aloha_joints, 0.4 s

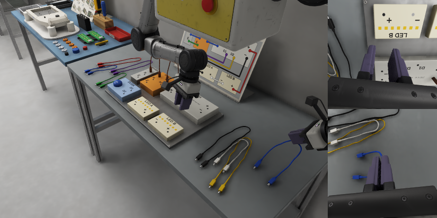R joints -3 73 -65 119 93 -22 96, 159 -256 130, -3 71 -71, 100 4 0, 2. L joints 2 33 -97 134 11 -102 88, -16 92 145, -21 4 -98, 17 98 0, 26. Torso joints 606. Base. Camera -528 -463 714, 48 62 -62, 79 -62 -1
[0.043, 0.567, -1.685, 2.335, 0.200, -1.781, 1.532, 0.27, -0.047, 1.276, -1.128, 2.085, 1.622, -0.386, 1.677, 0.02, 0.606, 0.000, 0.000, 0.000]

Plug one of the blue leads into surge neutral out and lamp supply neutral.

[0.043, 0.568, -1.685, 2.334, 0.200, -1.780, 1.532, 0.27, 0.031, 1.079, -1.079, 1.798, 1.762, -0.527, 1.500, 0.00, 0.606, 0.000, 0.000, 0.000]
